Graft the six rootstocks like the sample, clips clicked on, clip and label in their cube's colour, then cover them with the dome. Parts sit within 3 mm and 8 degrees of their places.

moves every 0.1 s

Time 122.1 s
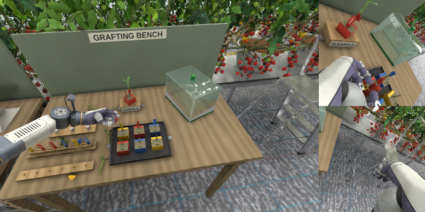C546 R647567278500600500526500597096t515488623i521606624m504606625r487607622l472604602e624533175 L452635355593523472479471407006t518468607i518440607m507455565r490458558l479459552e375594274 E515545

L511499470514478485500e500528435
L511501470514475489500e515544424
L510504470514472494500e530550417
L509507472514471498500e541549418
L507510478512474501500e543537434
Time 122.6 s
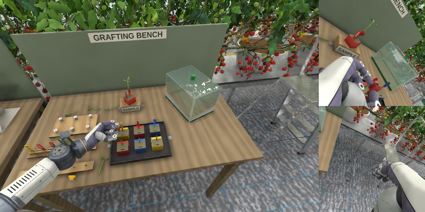C545 R647567278500600500526500597096t515488623i521606624m504606625r487607622l472604602e624533176 L457636343597513518519495402006t518468607i518440607m507455565r490458558l479459552e383612239 E515545

L506513485508480502500e541529452
L504514492504488502500t499499499i500503498
L503513496i500503499m500501501r500500501l500500501
L502509499m500501502r500501502
Ll500500502
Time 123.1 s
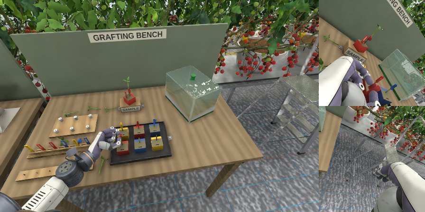C546 R647567278500600500526500597096t515488623i521606624m504606625r487607622l472604602e624533175 L459641340593514533533501406006t518468607i518440608m507456567r490458559l478459553e395621225 E515545

L500501500
hold
hold
L500504501503500495500
L500508502505500490500
L500509501504500491500
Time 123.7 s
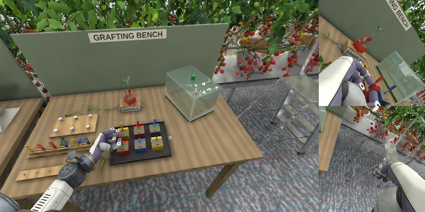C546 R647567278500600500526500597096t515488623i521606624m504606625r487607622l472604602e625533175 L459643340594505533533502406006t517468607i518440608m507456567r490459560l478459554e403626223 E515545

L500506500
L500506500
L499506500
L499506500
L499505500
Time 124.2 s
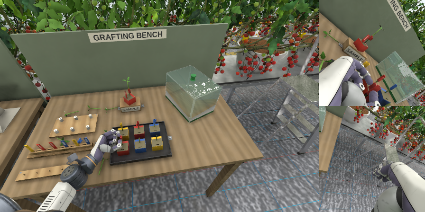C546 R647567278500600500526500597096t515488623i521606624m504606625r487607622l472604602e624533175 L458645340594504533533502406006t517468607i518440608m507456567r490459560l478459554e409629223 E515545

L500504500
hold
hold
Li501502499m500500501
Lt500500499i500501500m500500501
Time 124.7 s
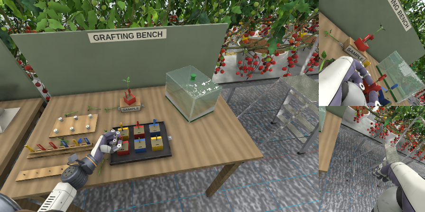C546 R647567278500600500526500597096t515488623i521606624m504606625r487607622l472604602e624533175 L458646340594504533533502406006t518468607i518440608m507456568r490459560l478459554e409630223 E515545

Lt500501500i500499500m500500499
Lt500504500i499497500m500500499
Lt500506502i499494500
Lt500505501i499493500m500500503r500500502l500500502
Lt500503500m500500505
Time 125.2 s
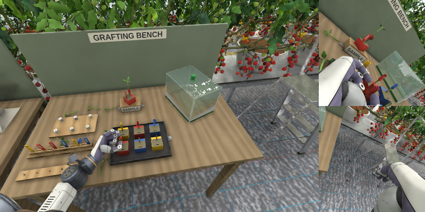C546 R647567278500600500526500597096t515488623i521606624m504606625r487607622l472604602e624533175 L458646340594504533533502406014t517474608i517434608m507456567r490459560l478459555e409629223 E515545

Lm500500506r500500502
Lr500500502l500500502
L500496500r500500502
L500491500m500500501r500500502
L500487500r500500502
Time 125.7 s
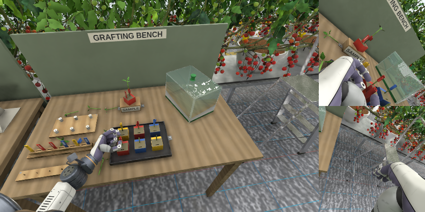C546 R647567278500600500526500597096t515488623i521606624m504606625r487607622l472604602e624533175 L458645340594504533533502406016t518475607i517432608m507456573r490459564l478459558e408629223 E515545

L500486500l501501501
L500490500r500501501
Lr500501501
Ll500501501
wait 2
L503498493
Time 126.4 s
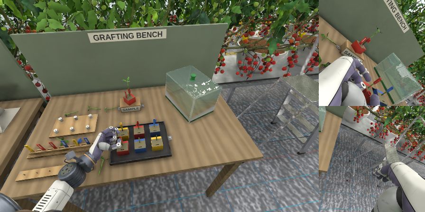C546 R647567278500600500526500597096t515488623i521606624m504606625r487607622l472604602e624533175 L458641340594504533533502406016t518475607i517432608m507456574r490460566l478461560e406627223 E515545

L506497487
L508499483l501500500
L507502485
L505506490
L502507496e505502497
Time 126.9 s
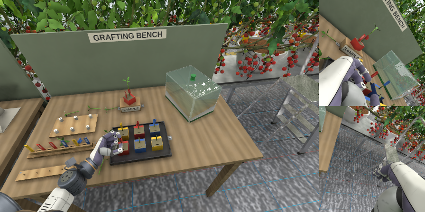C546 R647567278500600500526500597096t515488623i521606624m504606625r487607622l472604602e624533176 L461641334594504533533502406016t518475607i517432608m507456574r490460566l479461560e408627217 E515545

L500507500e503502501
L500507500e502502501
L500508500e503502501
L499509500
L499510500499500500500
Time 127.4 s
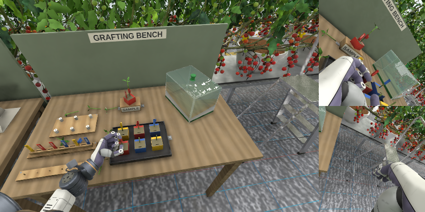C545 R647567278500600500526500597096t515488623i521606624m504606625r487607622l472604602e624533176 L461643334594503533533503406016t518475607i518432608m507456574r490460566l479461560e410628217 E515545

L499510501
Li498499500
L499508500
L499501500
L498494501
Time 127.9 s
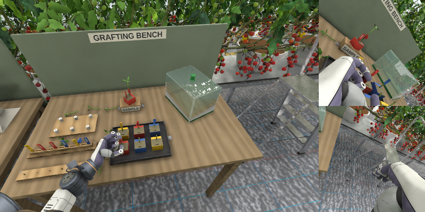C545 R646567278500600500526500597096t515488623i521606624m504606625r487607622l472604602e624533176 L461643334595504533532504405017t518475607i518431607m507456574r490460566l479461560e410628217 E515545

L495491508i497499501
L493492515i498500500
L493497517i499500500
L494501514i500501500
L496503509
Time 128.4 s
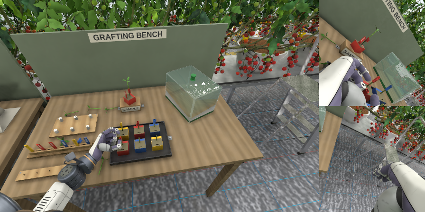C546 R647567278500600500526500597096t515488623i521606624m504606625r487607622l472604602e624533176 L459640339594504533532502405017t518475607i517431608m507456574r490460566l479461560e406627222 E515545

L498501504
hold
hold
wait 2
L496494499
L490488498502502502500
